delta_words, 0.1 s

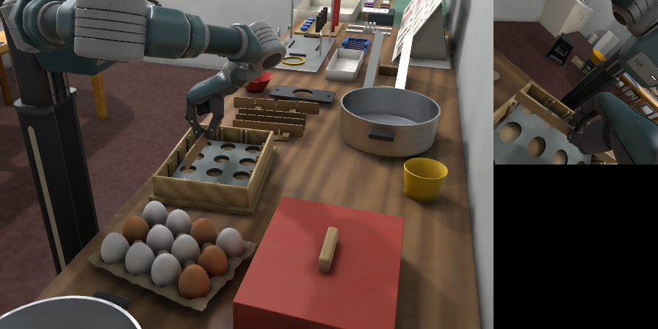R -87 468 938, -6 100 3, -97 -6 23, 0, tips 15 40 124, 24 53 125, 6 53 125, -10 42 56, -22 42 51. Base. Camera 566, 0 50 86, 100 0 0

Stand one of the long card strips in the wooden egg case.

R left 1 down 14 ccw 1 open 1t501509497i499496499m501496498r500500500l500500500 B500500500
